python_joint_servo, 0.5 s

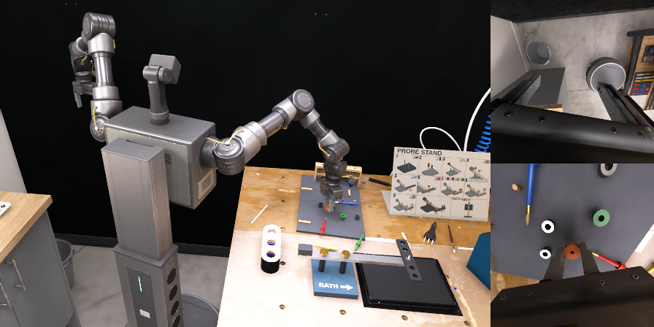R joints 107 17 128 99 45 10 23, 414 -576 51, 0 0 -100, -73 -68 1, 28. L joints 159 10 118 116 19 44 132, 309 576 344, 0 0 -100, 0 -100 0, 110. Torso joints 780. Base. Camera -1000 -755 1083, 79 32 -51, 39 -92 2
right.servo_j([1.868, 0.297, 2.240, 1.720, 0.782, 0.182, 0.403])
right.gripper.move(0.028)
left.servo_j([2.783, 0.180, 2.056, 2.018, 0.329, 0.769, 2.295])
left.gripper.move(0.110)
torso.move(0.780)
base.move(0.000, 0.000, 0.000)

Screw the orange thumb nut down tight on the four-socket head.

right.servo_j([1.885, 0.296, 2.218, 1.729, 0.796, 0.196, 0.372])
right.gripper.move(0.023)
left.servo_j([2.783, 0.181, 2.055, 2.018, 0.329, 0.769, 2.294])
